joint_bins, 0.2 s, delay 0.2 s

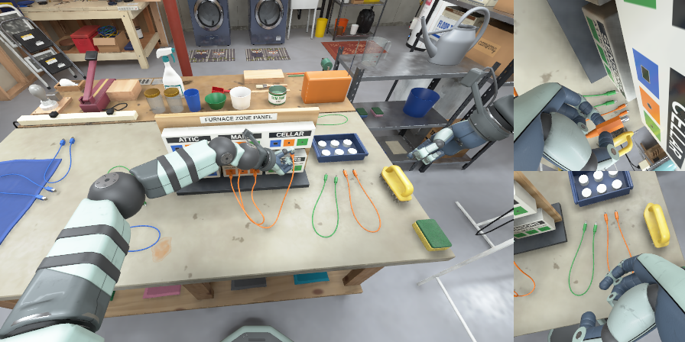R joints 154 54 33 85 71 -51 -6, 463 -335 347, -20 79 -58, 58 -38 -72, 20, tips 13 17 91, 14 62 92, 5 37 62, -8 34 55. L joints 83 15 92 76 33 4 88, 622 -122 200, 52 -85 3, 3 5 100, 3, tips 14 -27 90, 15 -48 92, 6 -38 53, -8 -37 47. Torso joints 829. Base. Head 0 49. Camera 134 -2 680, 66 0 -75, 0 -100 0

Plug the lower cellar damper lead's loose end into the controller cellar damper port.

128 128 128 128 128 128 128 64 128 128 128 128 128 128 128 128 128 128 128 128 131 125 130 120 135 121 133 0 128 128 128 128 128 128 128 128 128 128 128 128 128 128 128 128 128 128
